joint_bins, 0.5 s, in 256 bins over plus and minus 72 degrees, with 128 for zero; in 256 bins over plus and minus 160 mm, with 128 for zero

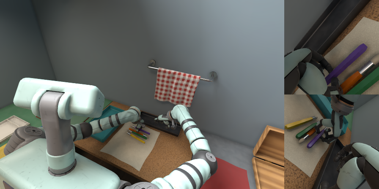R joints 74 47 -51 73 118 -75 -31, 624 -133 878, 14 -1 -99, 14 99 1, 30, tips 13 10 91, 13 69 91, 5 36 62. L joints 64 14 -38 79 58 -110 84, 586 5 805, -17 1 -99, -98 4 17, 4, tips 15 -26 90, 16 -47 91, 5 -38 53. Torso joints 185. Base. Camera -53 -282 1559, 77 34 -55, 42 -91 4

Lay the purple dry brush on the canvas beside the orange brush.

128 128 128 128 128 128 128 94 128 128 128 128 128 128 128 128 128 129 128 129 129 129 126 129 18 128 133 130 127 124 130 128 128 128 128 128 128 128
